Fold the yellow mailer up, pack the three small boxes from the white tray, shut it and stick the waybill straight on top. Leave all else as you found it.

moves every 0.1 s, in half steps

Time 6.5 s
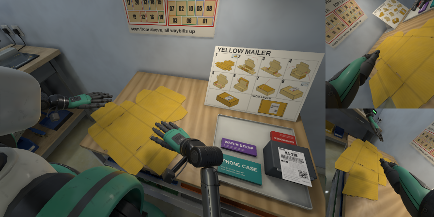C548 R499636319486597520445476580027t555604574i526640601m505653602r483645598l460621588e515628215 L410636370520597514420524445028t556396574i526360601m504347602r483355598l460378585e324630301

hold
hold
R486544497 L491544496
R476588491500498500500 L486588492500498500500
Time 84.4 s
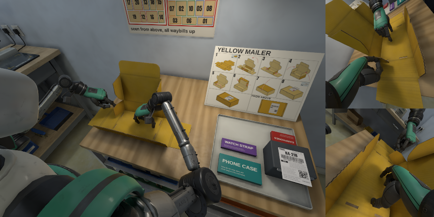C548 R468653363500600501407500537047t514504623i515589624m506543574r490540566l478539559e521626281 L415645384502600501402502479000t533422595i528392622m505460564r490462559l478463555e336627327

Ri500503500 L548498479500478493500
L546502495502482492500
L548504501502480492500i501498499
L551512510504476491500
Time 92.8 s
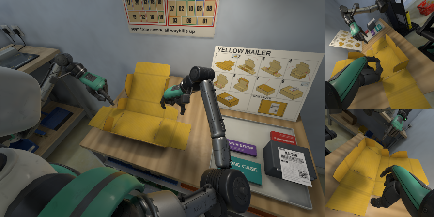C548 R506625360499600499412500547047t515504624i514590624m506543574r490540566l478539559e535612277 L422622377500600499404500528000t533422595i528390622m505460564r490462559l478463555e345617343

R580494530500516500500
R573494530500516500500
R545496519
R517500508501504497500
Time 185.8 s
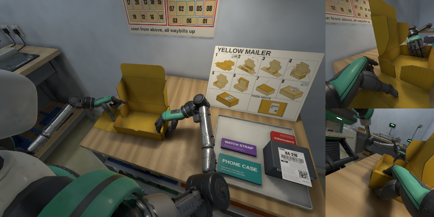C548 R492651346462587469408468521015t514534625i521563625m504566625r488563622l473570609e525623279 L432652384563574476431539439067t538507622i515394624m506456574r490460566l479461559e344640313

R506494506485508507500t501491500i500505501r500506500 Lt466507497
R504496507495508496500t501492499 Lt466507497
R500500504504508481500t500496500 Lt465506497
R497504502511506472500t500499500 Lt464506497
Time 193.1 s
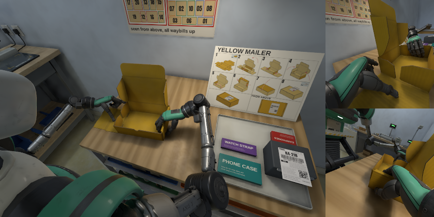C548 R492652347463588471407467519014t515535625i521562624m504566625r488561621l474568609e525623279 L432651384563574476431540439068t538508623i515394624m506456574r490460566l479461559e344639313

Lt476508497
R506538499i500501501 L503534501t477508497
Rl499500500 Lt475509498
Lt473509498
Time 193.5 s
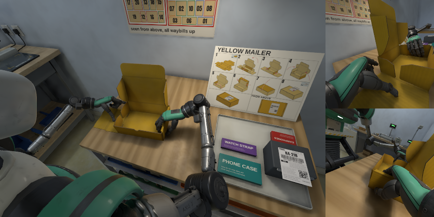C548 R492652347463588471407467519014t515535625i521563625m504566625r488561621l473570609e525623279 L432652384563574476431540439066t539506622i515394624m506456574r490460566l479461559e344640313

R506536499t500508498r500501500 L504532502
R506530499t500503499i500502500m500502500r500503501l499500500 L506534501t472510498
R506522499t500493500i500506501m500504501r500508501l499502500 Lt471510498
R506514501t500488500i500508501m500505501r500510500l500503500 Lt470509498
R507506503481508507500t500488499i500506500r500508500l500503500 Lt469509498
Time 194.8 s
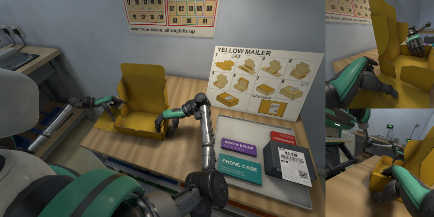C548 R492649347460585465409467524033t515523624i521571625m504571626r488571622l473575610e525623280 L433652384563574475431538439068t537508623i515394624m506456574r490460566l479461559e344639313

R508508505r500495500 L493504500t470498500i500503501
Rt500505500i500496500m500494500r500495500 L463490509t478491501i500508502
R508510505t500504500i500496500m500494500r500495500 L435480517511504498500t483489501i500511502
Rt500504500i500496500m500494500r500495500l499500500 L434486515517514504500t493493499i500512500
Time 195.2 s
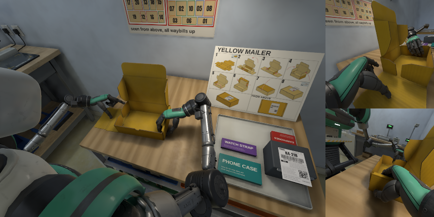C548 R493649348460585465409466524020t515529624i521566625m504563626r488565622l473577609e525623280 L426648386562575477430540440056t516500626i515402626m506456574r490460566l479461559e340638312

Rt500504500i500496500m500494500r500495500 L447492509522522510500i500511495
R502506499t500499500i500496500m500494500r500495500l500501500 L455498507523524514500t501499497i500510489
Ri500496500m500494499r500495500 L458500505521524515500t500495493i501511483
Ri500496500m500494499r500494500 L458502505521524515500t500489485i500507488
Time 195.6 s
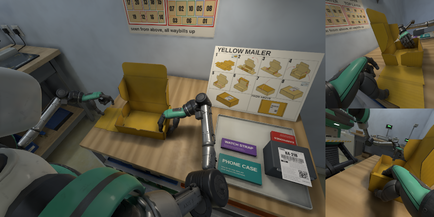C548 R493649348459584466409466525013t515529625i521561625m504555626r488558622l473578609e525623280 L415648387552583481419541459043t516495623i515418615m506456574r490460566l479461559e336634316

Ri500496500m500495500r500494500 L462502503521524515500t500489484i500503492
Ri500495500r500494500l500501500 L466502502521522518500t500493495i500503499r500500499
Ri500495500m500501500 L469504503521522518500t500491500i502511496m500500497r500500497l500499498
Ri500495500m500501499 L473506502519524516500t499500500i500502500m500501500r500500499l500499500
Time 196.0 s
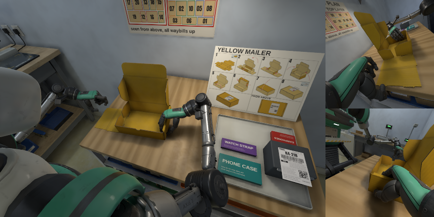C548 R493649348459584465409466525010t515529625i521555625m504552626r487552622l473579609e525623280 L407648388539591487409536480027t516483611i516425608m506456574r490460565l479461559e333630319

Rt500502500i500496500m500498499l500501500 L477508500519524516500t501494495i501505498m500500498r500500499l500499499
Rt501513497i500495498m501495499r500496500 L481508500522524517500t500503496i499494502m500500502r500500502l500500502
Rt502523492i499491495m501492497l499500500 L486510500522522517500i499496501
Rt503529488i499488493m501492496l500499500 L493512500519522516500
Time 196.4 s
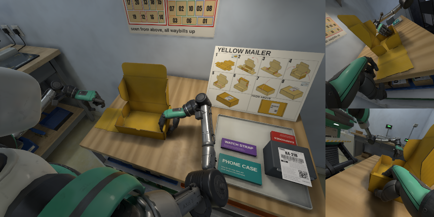C548 R493650348459584465409466525005t515531624i521552625m504551625r487549623l473580609e525623280 L403650389527596496404527501026t516482607i516424608m506456574r490460566l479461560e331627322

Ri499488494r501494497l500498500 L496512500518522514500i500498500
Rt502527490i499487495m500491496r501493496l500498500 L497508499511514510500
Rt502526490i499486494l500498500
Rm500491495r502494497 L502500499
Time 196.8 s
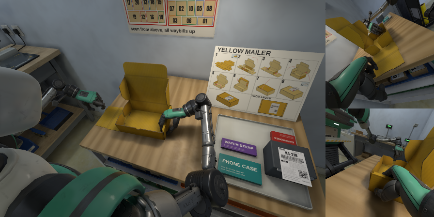C548 R493650348459584466409466525004t516533624i521553625m503550626r486549622l473578609e525623280 L401652389520598502403520513029t516483607i516423608m506456574r490460566l479461560e330625324

Rl500498500
hold
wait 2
L502502499
hold
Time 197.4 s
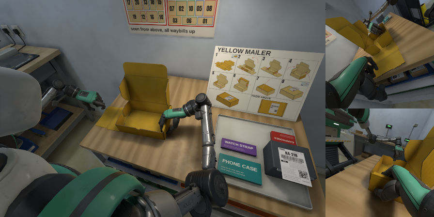C548 R493650348459584466409466525004t516532624i523553625m502550625r488549622l473576609e525623280 L402652389520598502403520513029t516483607i516423608m506456574r490460566l479461560e331625324

hold
R499504498m502491495r501495497l501499500
R487504498497502502500
R472504501497504502500
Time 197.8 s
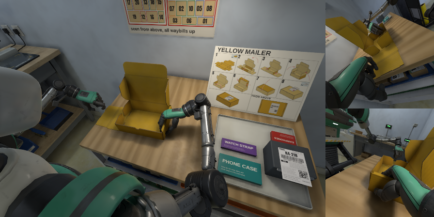C548 R491650348458584466410466526004t516532624i523553625m502550625r488548622l473575609e525623280 L402652389520598502403520513029t516483607i516423608m506456574r490460566l479461560e331625324

R465504501496506500500
R467504500496506500500
R472504501495506503500
R477504500495506503500
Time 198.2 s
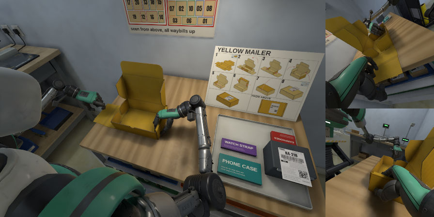C548 R485650349456584467411465530004t516532624i523553625m502550625r488548622l473575609e523626278 L402652389520598502403520513029t516483607i516423608m506456574r490460566l479461560e331625324

R483506499
R489506497496504500500
R492510498t500526489i497485493m503490494r501496498
R496516498
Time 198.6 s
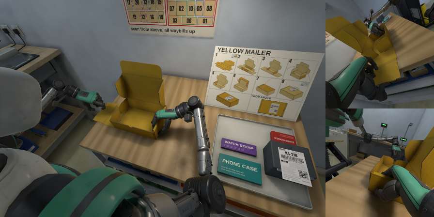C548 R483650349456584469412466533004t516532624i523553625m503550625r488548622l473575609e523627277 L402652389520598502403520513029t516483607i516423608m506456574r490460566l479461560e331625324

R496524498
R496530498
R498532497t502527489i497487494m501493496r500497498l499500500
hold
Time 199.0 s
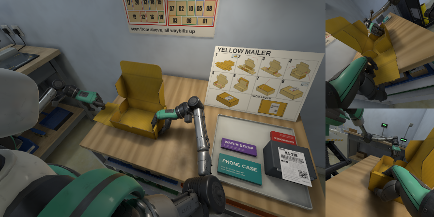C548 R484650349456585470412465532003t517533623i522553625m503550625r488548621l473575609e523627277 L402652388520598502403520513029t516483607i516423608m506456574r490460566l479461560e331625324

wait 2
R496528498t500524491m501492497l500499500
Rt500522492i498488495m501493497r501497499
R496526498t500520493i498489495
R496524498t499519494i498490496m501494497l501499500
Rt499518494
Rt499517494i500491496
Rr500498499
Rt499516495
hold
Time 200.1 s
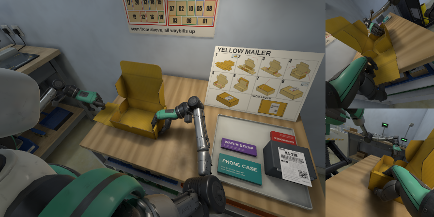C548 R484650349456585470411466531004t518533623i522554625m504550626r487549622l472574609e523627277 L402652388520598502403520513029t516483607i516423608m506456574r490460566l479461560e331625324

Ri499491497 L500502504499500498500
Rr501497499 L501504516496508493500
L502506527493516485500
Rt499516495 L502510527491518482500
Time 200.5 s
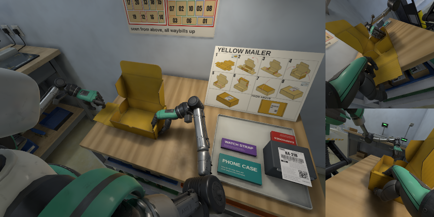C548 R484650349456585470411466531004t518533624i522554625m504550626r488549622l472574609e523627277 L402652392527596497406527519029t516483607i516423608m506456574r490460566l479461560e334626326

L501516521490518480500
L502522511491516482500
L503528505494512483500
L501530502495510484500
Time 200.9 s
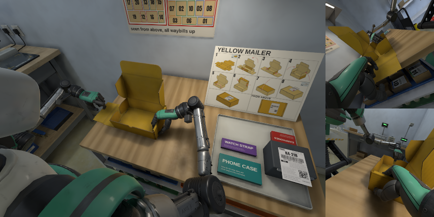C548 R484650349456585471411466531004t518533624i522554625m504550626r488549622l472574609e523627277 L403657393539591488413541526029t516483607i516423608m506456574r490460566l479461560e340627330

L503526501496508486500
L511516495497506492500
L522508491
L531502490
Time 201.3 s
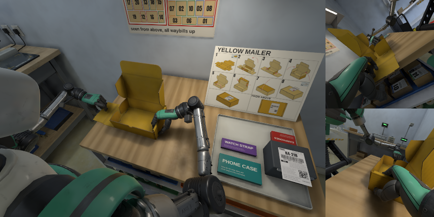C548 R484650349456585471412466531004t518533624i522554625m504550626r488549622l472574609e523627277 L406659391543589486416545529029t516483607i516423608m506456574r490460566l479461560e342629331

L534500493
L530490495501500506500
L524476497503498512500
L520454495505498516500
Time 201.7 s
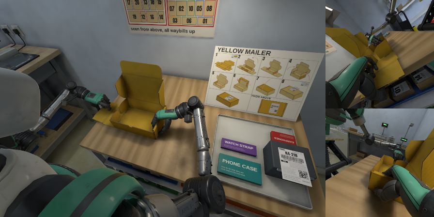C548 R484650349456585471412466531004t518533624i522554625m504550626r488549622l472574609e523627277 L411656389538592487413540529029t516483607i516423608m506456574r490460566l479461560e343629331

L522436491505500516500t500499499i500501500
L529426486506500517500
L537424484506500517500
L546428479505500516500t500496499i500502499m500500499r500500499l500500499
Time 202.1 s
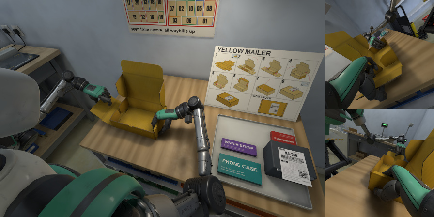C548 R484650349456585471412465532004t518533624i522554625m504550626r488549622l472574609e523627277 L417640386526596492409527531028t515483606i516423608m506456574r490460566l479461560e342626334

L553432476504500514500t501493499i501505498m500500497r500500497l500500497
L563444473502500511500t501489498i501510497l501500497
L566454473501500506500t501489498m500500497r500500497
L558470476t501489497i501509497m500500497r500500497l501499498
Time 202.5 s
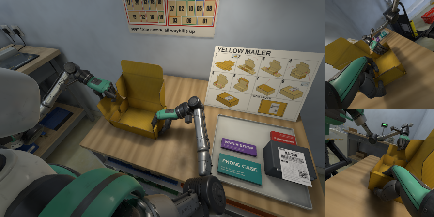C548 R484650349456585471412465532004t518533624i522554625m504550626r488549622l472574609e523627277 L430629380519598494407520532014t516474605i518433605m506456571r490460563l479461557e347623340

L547480480t501505501i499496502m500500503r500500502l500500502
L531490490t502507501i499494503l500500502
L518496496t502507501m500500502r500500503
Lt501504501m500500501r499500503l500500501
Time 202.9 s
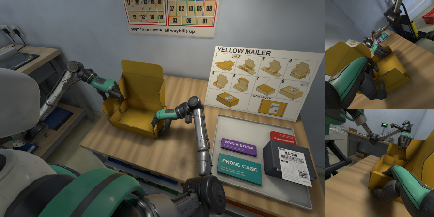C548 R484650349456585471412465532004t518533624i522553625m504550626r488549622l472574609e523627277 L435627377520598494407521532024t517481606i517428607m506456573r490460566l479460559e351623341

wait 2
Lt500499500r500500499
Lt500498500
L501504506
Lt500497499
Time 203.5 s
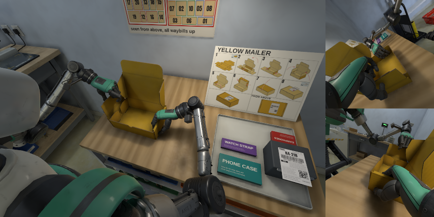C548 R484650349456585471412465531004t518533624i522554625m504550626r488549622l472574609e523627277 L435627377520598494407521532024t517481607i517428607m506456574r490460566l479461559e351623341

hold
Lt499497499
hold
L498502504t499499499i500499500r500499500
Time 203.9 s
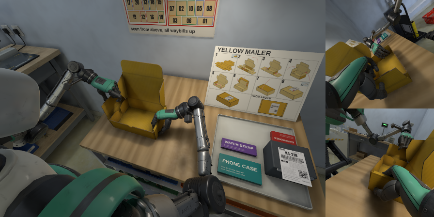C548 R484650349456585471412465531004t518533624i522554625m504550626r488549622l472574609e523627277 L435627378520598494407521532022t517479606i517428607m506456574r490460566l479461559e351623341

L482504509496500490500
L463506516494500483500
L446508519491500478500
L437506523491500478500t499502500i499497500
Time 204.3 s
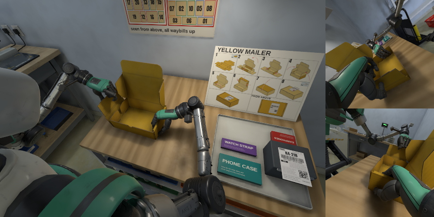C548 R484650349456585471412465531004t518533624i522554625m504550626r488549622l472574609e523627277 L429628380530595491410532531022t516479606i517427607m506456574r490459566l479461559e347625337

L427498527490500476500t497509506i498492505
L419494529491500475500t496517514i499487513
L411496527493502481500t499516516i499484517
L405502529495502489500t501516512i500486512
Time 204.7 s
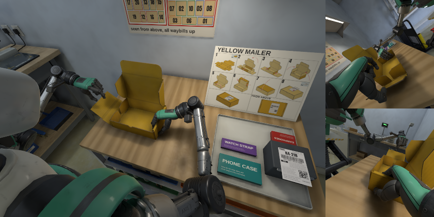C548 R484650349456585470411466531004t518533624i522554625m504550626r488549622l472574609e523627277 L412627385546588485417548528045t513494619i515412621m506456574r490459566l479461559e341626333

L399508530496500493500t504516505i500488505
L401512526496500493500t503514501i501487499
L435510517t500509499
hold
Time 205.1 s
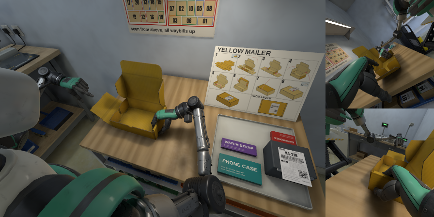C548 R483650349457585470411466531004t518533624i522554625m504550626r488549622l472574609e523627277 L394628390551584484420554527070t516511623i515396624m506456574r490459566l479461559e335623331

R498526497
hold
hold
hold
Lm500500501
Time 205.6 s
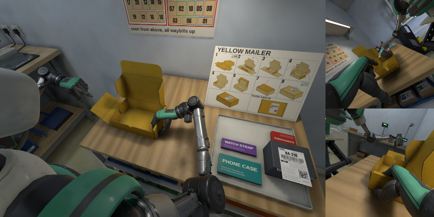C548 R484651349457585471411466531004t518533623i522554625m504550626r488549622l472574609e523627277 L393628390550585484420553527072t515512623i516394624m506456574r490459566l479461559e335623331

Li501500500m500499512r500501505l500501501
Li503500500m499491532r500501523l502503513
Li505500500m498463546r497476549l499491538
Lm498441537r497445550l495459547
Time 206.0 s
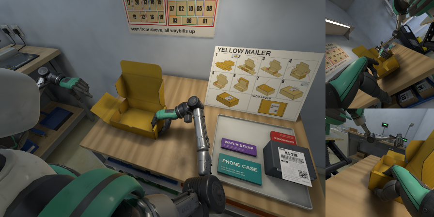C548 R484651349457585471411466531004t518533623i522554625m504550626r488549622l472574609e523627277 L393628390550585484420553527082t515512623i520395624m505437616r489452605l479461586e335623331

Lm499447518r497435530l492433528
Lm500474503r500455506l494448507
Lm500490500r501480498l499474494
Ll500491496
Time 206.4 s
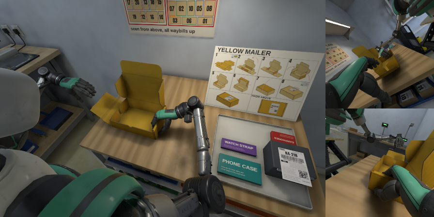C548 R484651349457585471411466531004t518533623i522554625m504550626r488549622l472574609e523627277 L393628390550585484420553527096t515512623i521395624m504396626r487394622l472400604e335623331

Ll500495498
hold
Ll500499500
hold
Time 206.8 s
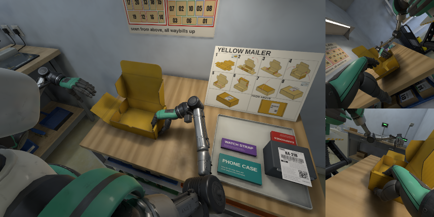C548 R484651349457585471411466531004t518533623i522554625m504550626r488549622l472574609e523627277 L393628390550585484420553527096t515512623i521395624m504394626r488393622l472397603e335623331

hold
hold
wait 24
L478528502499502494500t500490502i500510502m500505500r500506500l500504502
L456556501495502489500m500511500r500511500l500508504e482500483
